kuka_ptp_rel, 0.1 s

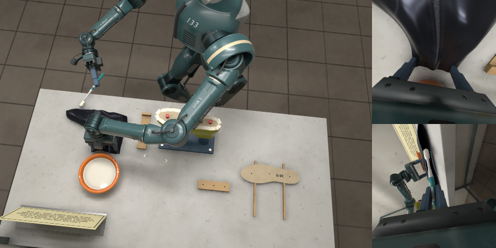R joints 29 29 -40 71 -58 59 2, 506 -67 42, 14 97 -19, -11 -17 -98, 11. L joints 73 30 -87 67 -107 79 -80, 571 216 25, 6 7 -100, -88 48 -1, 85. Torso joints 400. Base. Camera 472 712 1346, -18 -32 -93, -91 40 4

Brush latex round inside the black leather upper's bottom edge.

R: PTP_REL {A1 -0.08, A2 1.51, A3 -1.26, A4 3.57, A5 -4.18, A6 -2.87, A7 -0.98}
R: GRIP(0.0)
L: GRIP(85.4)
